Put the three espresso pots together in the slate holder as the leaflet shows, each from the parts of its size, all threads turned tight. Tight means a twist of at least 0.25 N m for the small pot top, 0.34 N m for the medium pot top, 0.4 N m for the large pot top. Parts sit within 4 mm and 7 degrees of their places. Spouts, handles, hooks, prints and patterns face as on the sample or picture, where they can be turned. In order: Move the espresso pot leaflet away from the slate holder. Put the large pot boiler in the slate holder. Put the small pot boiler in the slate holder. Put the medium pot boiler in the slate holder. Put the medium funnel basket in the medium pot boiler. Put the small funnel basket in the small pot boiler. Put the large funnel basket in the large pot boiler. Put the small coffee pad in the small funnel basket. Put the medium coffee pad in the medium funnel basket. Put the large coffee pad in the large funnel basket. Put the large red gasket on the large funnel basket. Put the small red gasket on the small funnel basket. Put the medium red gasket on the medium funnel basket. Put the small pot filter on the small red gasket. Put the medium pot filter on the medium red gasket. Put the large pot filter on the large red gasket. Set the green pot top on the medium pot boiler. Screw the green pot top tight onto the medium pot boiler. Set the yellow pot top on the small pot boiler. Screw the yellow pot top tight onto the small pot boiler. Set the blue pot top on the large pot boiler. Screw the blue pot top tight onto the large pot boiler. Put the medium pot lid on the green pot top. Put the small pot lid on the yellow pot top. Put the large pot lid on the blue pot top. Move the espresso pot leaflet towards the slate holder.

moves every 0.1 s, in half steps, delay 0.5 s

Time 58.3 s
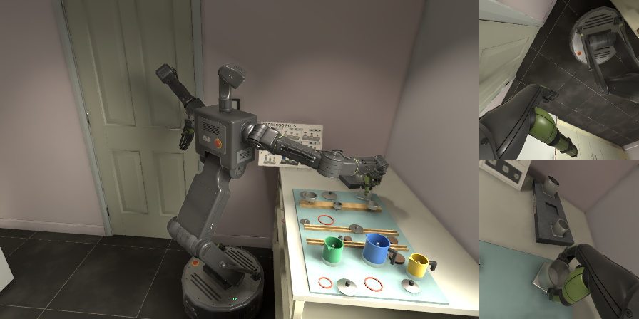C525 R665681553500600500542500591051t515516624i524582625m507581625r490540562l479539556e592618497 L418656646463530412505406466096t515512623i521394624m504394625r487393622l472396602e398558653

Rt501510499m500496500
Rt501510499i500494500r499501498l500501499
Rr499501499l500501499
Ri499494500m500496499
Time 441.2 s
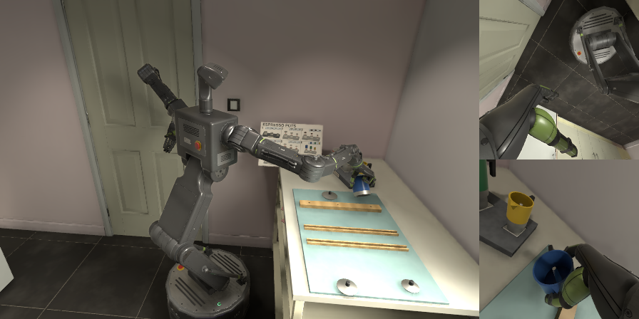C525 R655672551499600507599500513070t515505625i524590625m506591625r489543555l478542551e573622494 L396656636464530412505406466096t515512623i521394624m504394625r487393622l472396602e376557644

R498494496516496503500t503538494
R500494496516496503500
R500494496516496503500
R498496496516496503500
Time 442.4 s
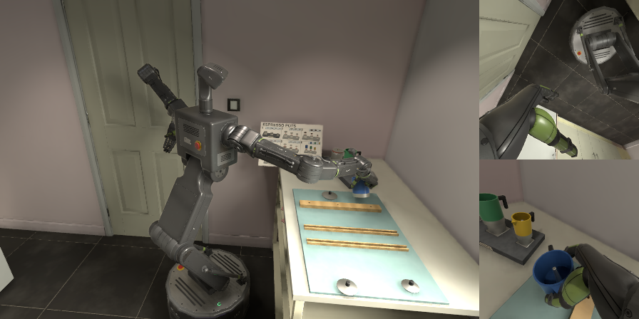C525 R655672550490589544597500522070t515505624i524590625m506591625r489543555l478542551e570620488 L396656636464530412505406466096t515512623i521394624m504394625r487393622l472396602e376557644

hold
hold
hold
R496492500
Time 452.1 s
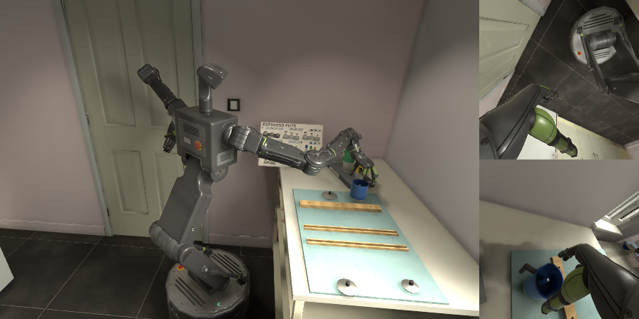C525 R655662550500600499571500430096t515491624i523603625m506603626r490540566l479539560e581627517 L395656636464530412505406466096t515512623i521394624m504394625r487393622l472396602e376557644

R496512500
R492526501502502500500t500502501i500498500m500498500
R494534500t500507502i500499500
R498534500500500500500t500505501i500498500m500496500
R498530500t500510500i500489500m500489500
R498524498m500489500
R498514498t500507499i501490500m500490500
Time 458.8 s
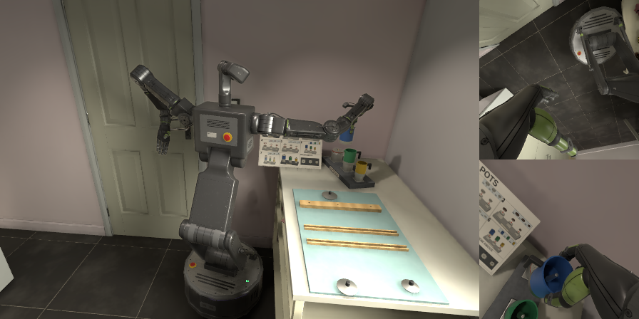C525 R664632653500600500488500599070t515504625i524590626m506589625r490543556l478541551e617612586 L393656629509530405520406473096t515512623i521394624m504394625r487393622l472396602e371557626

hold
hold
hold
hold
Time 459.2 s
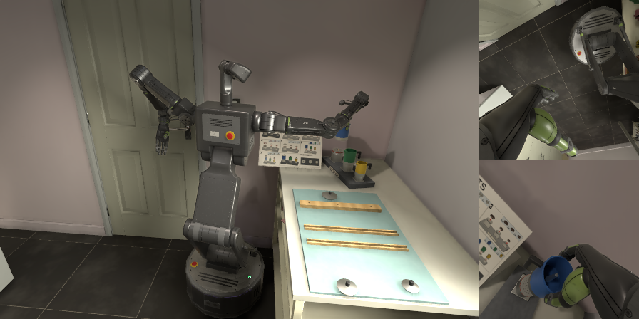C525 R663631659500600500485500599070t515504625i524590626m506589625r490543556l478542551e618612592 L392656627512530405521406473096t515512623i521394624m504394625r487393622l472396602e372557625

hold
hold
R496508498
R496524500
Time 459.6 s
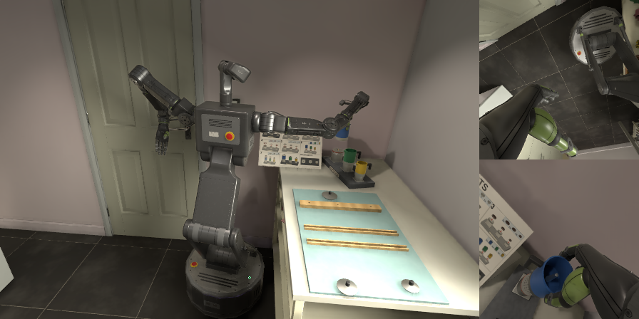C525 R663631659500600500485500599070t515504625i524590626m506589625r490543556l478542551e618612592 L393656628512530405521406473096t515512623i521394624m504394625r487393622l472396602e371557625

R494542499
R495550497500498500500
R495542497
R495526497
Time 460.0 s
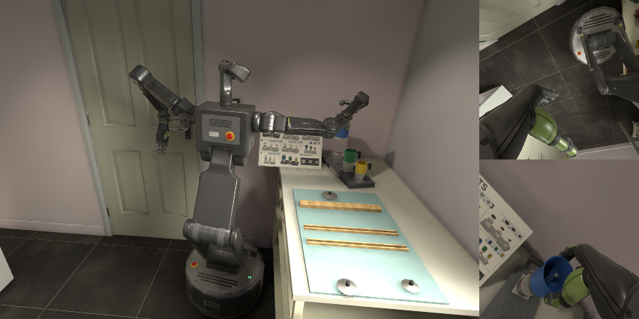C525 R663632659500600500485500599070t515504625i524590626m506589625r490543556l478541551e618612592 L392656628512530405521406473096t515512623i521394624m504394625r487393622l472396602e371557625

R495508497
R496498500
hold
hold
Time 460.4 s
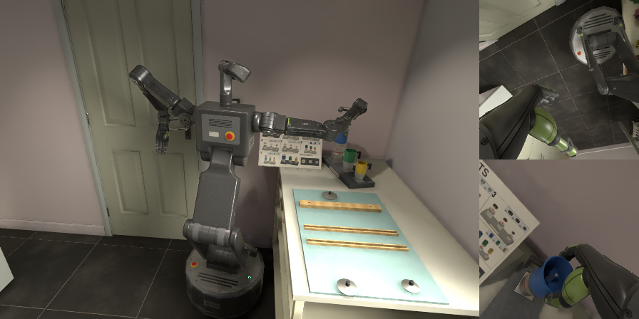C525 R663643659500600500484500599070t515504625i524590626m506589625r490543556l478542551e618614587 L393656628512530405521406473096t515512623i521394624m504394625r487393622l472396602e371557625

hold
hold
R496494500
R494492499
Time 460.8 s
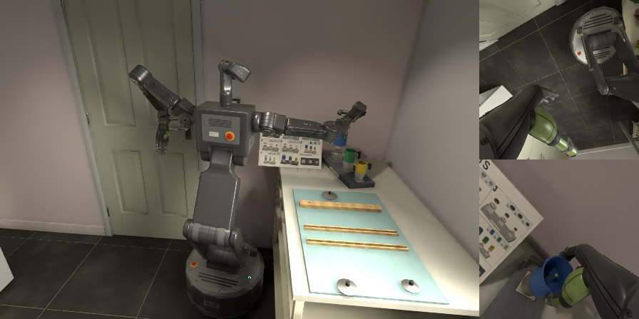C525 R663645659500600500484500599070t515504625i524590626m506589625r490543556l478542551e618615586 L392656628512530405521406473096t515512623i521394624m504394625r487393622l472396602e371557625

hold
Rt501537494i498481499m501482497
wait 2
R499502502499498502500
R501510503498498504500
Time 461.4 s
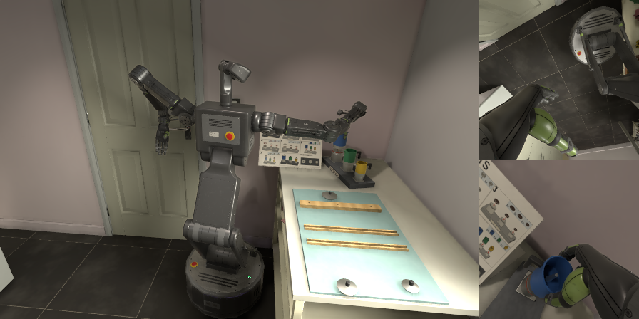C525 R662645659500600500484500599070t515504625i524590626m506589625r490543556l478541551e618614586 L393656628512530405521406473096t515512623i521394624m504394625r487393622l472396602e371557625

R501514503497498505500t501535495i498482499
R501514503499496506500
R496516503
R496516500500500500500t502534496i498483499m500483497
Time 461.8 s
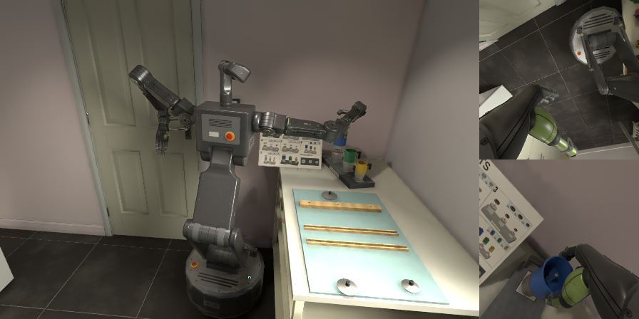C525 R662645659500600500484500599070t515504625i524590626m507589625r490543556l478541551e618615587 L393656628512530405521406473096t515512623i521394624m504394625r487393622l472396602e371557625

R496514498
R497510496
R498510499
R498508499
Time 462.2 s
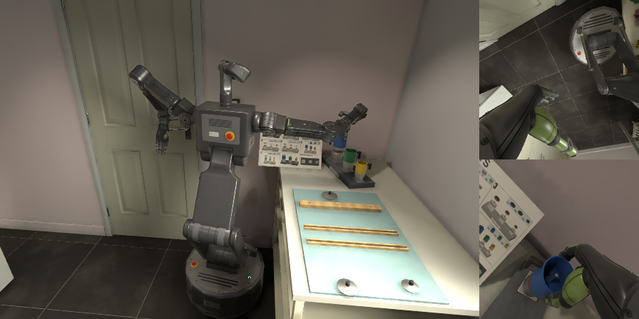C525 R663649660495600499482500598070t514504625i524589626m507589625r490543556l478541551e618617590 L393656628512530405521406473096t515512623i521394624m504394625r487393622l472396602e371557625

hold
hold
hold
R498502499t501517499i499491500m500491499
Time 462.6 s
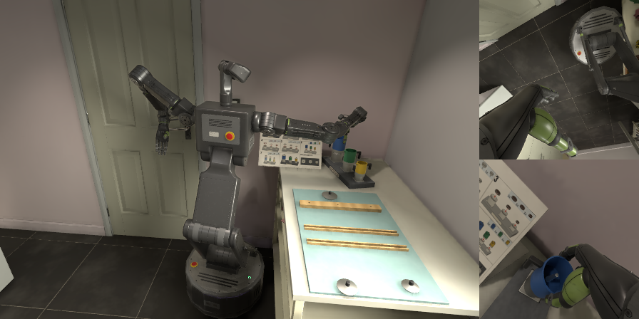C525 R663654660496600499482500598070t515504625i524589626m507589625r490543556l478541551e617618589 L393656628512530405521406473096t515512623i521394624m504394625r487393622l472396602e371557625

Rt500499500i500499500m500499500
Rt500498500i500502500m500502500
Rt500496500i500504500m500504500
Rt500491500i500510500m500511500r500499502l500499501
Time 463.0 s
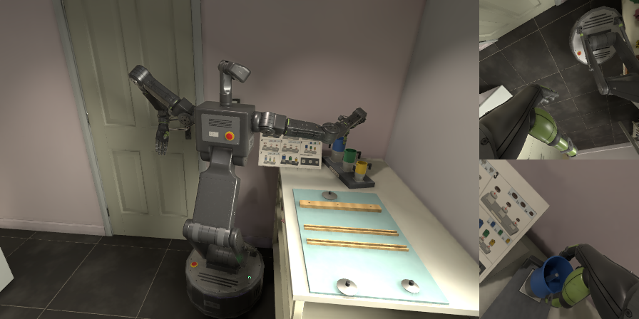C525 R663655660496600499482500598070t515504625i524590625m507589625r490543556l478542551e617618589 L392656628512530405521406473096t515512623i521394624m504394625r487393622l472396602e371557625

Ri500509500m500511500r500498504l500499504
Ri500504500m500506500r500499503l500499503
Rr500499507l501499505
Rm500499500l501500503
Rl500500503
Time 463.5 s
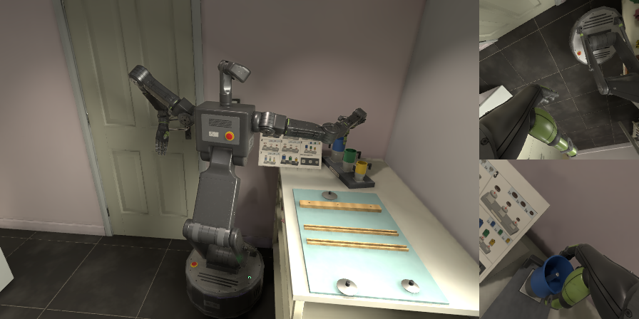C525 R663655660496600499482500598082t514498625i524596626m506595625r490543557l478541551e617618589 L392656628512530405521406473096t515512623i521394624m504394625r487393622l472396602e371557625

R496496500501500498500t501500500r500500502l500500502
R496494498502500496500
R495492496501500494500
R495492497501500494500
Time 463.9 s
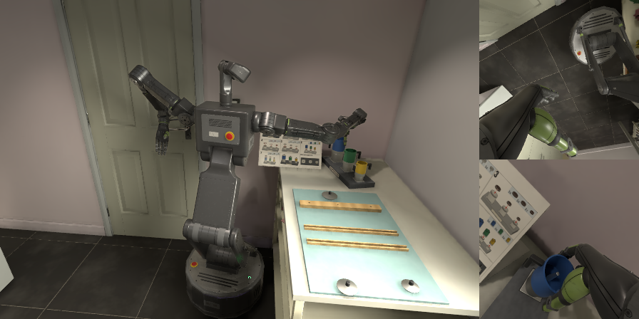C525 R663655660496600499482500598093t514493624i524600626m506601625r490541564l478540557e617618589 L392656628512530405521406473096t515512623i521394624m504394625r487393622l472396602e371557625

R494494499
Rl501499501
hold
hold
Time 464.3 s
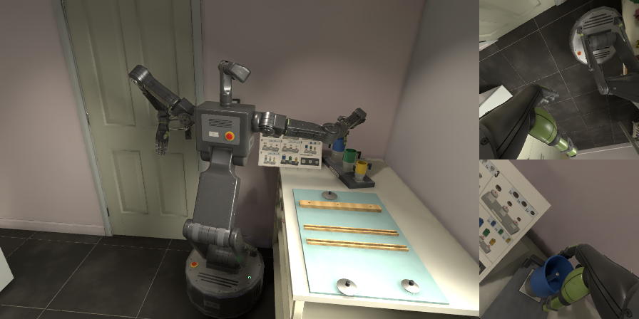C525 R663654660499600499482500598093t515493624i524600626m506601625r490541566l478540559e617617587 L392656628512530405521406473096t515512623i521394624m504394625r487393622l472396602e371557625

hold
hold
R500498500
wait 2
R499498502t500506500i500495500m500494500
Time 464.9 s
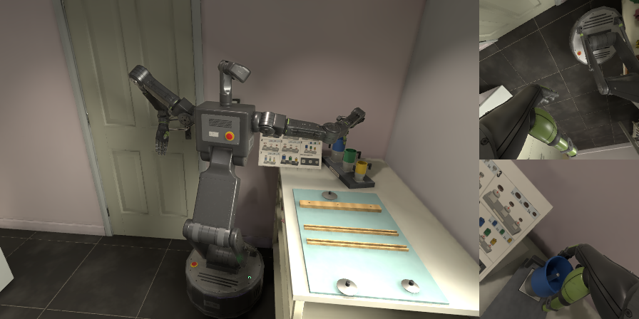C525 R662654660500600500482500598093t515493624i524600626m506601625r490541566l479539560e617617585 L392656628512530405521406473096t515512623i521394624m504394625r487393622l472396602e371557625

R501500503t500512500i500489500m500488500
Rt500511500i500489500m500488500
Rt500502500i499500500m500498500
Rt500514501i499495501m500495500r500500498l500501498
Rt501531499i499486501m500487499r500500497l501500497
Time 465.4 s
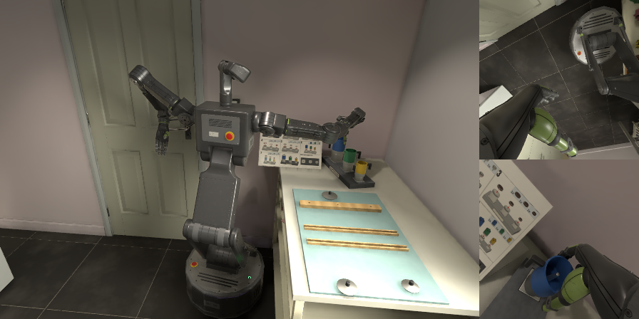C525 R662654660500600500482500598092t515493624i524600626m506601625r490541566l479539560e617617586 L392656628512530405521406473096t515512623i521394624m504394625r487393622l472396602e371557625

Rt502542494i499479500m499480497l501500497
R498498499500504500500t503539494m499480497r500500497l501501497
R498498499500520500500t503540492i498477499m500477496r500500497l501500498
R498498499500540500500l500500498
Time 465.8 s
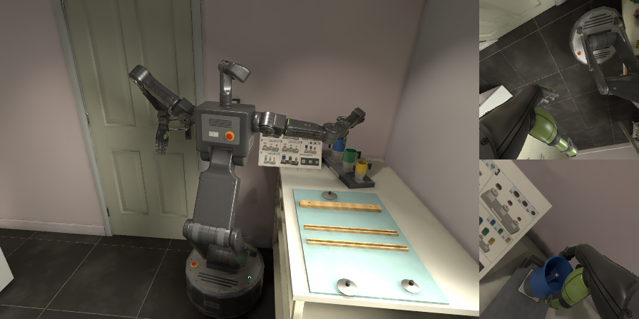C525 R663654660500600500482500598075t515502625i524593626m506592625r490541566l479539560e617617586 L392656628512530405521406473096t515512623i521394624m504394625r487393622l472396602e371557625

R496498498500560500500r500500497l500500498
R496498498500574500500m499478496l500500498
R496498500500576500500
R496498500500574500500r500501498l500501498e494462480
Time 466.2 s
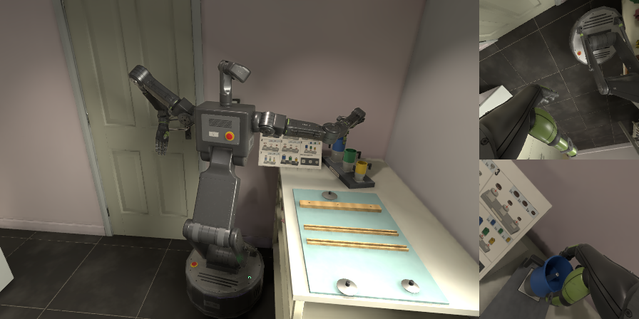C525 R663654660500600500485500599070t515506625i524591626m506591625r490540562l479540556e617616584 L392656628512530405521406473096t515512623i521394624m504394625r487393622l472396602e371557625

R496498500500572500500
R496498500500564500500
R496498500500550500500t503530496i499483500m500484498r500501499
R497498501500528500500t501510500i500494500m500494500r499500500
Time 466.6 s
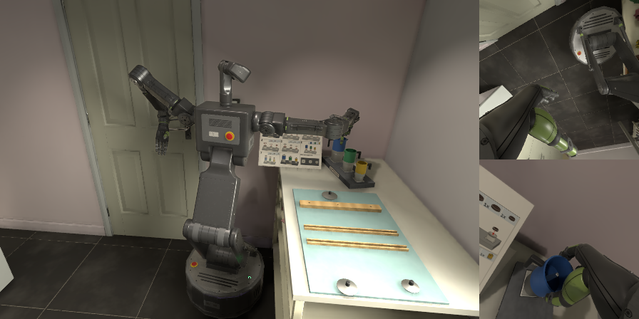C525 R663654660500600499532500595070t515506625i524591626m506591625r490540559l479540553e616603573 L392656627512530405521406473096t515512623i521394624m504394625r487393622l472396602e371557625

R497498501500510500500t500499500i500501500m500501500r500500501
Rt500497500i500503500m500503500l500500501
Rt500496500i500505500m500505500
Rt501487499i500509500m500511500r500500502l500499504
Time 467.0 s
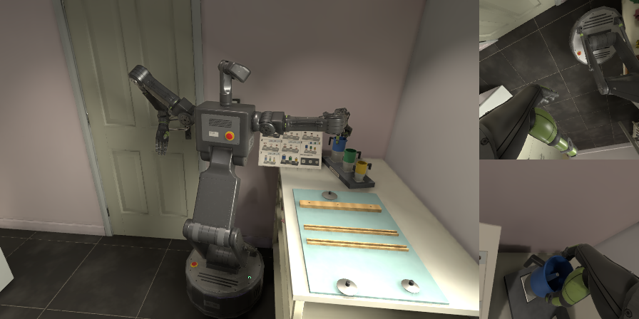C525 R662654660500600500574500568069t515507625i524591626m506590625r490541557l478541552e616601573 L392656628512530405521406473096t515512623i521394624m504394625r487393622l472396602e371557625

Rt501489499i500506500m500508500
Rt500494500r500497504
Rm501500500r500498504l500500502
hold
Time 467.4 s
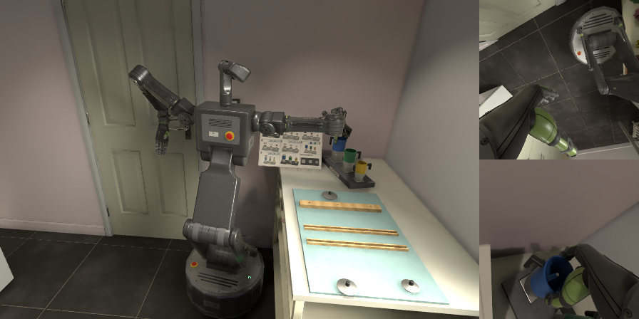C525 R662654660500600500579499561076t514503625i524594626m506593625r490541558l478541552e616602573 L392656628512530405521406473096t515512623i521394624m504394625r487393622l472396602e371557625

Rr500500502l501500502
R500496500
R500492500r500501502l500500502
R498482499l500500502
